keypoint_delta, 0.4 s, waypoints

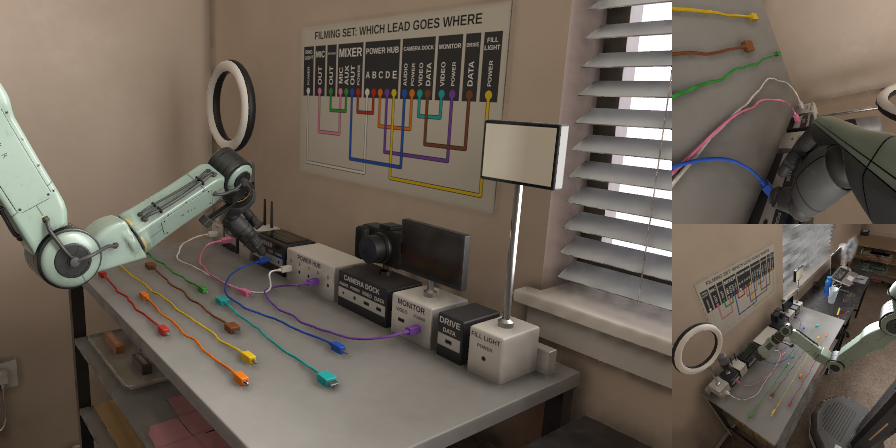R -176 353 1322, 48 82 31, -55 1 84, 7, tips 19 38 149, 21 74 150, 8 52 89, -13 49 80. Base. Camera 1217, 1 22 98, 100 -3 0

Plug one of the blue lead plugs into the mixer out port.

R489518525531483459527499464t500501500i500500500m500500500r500500500
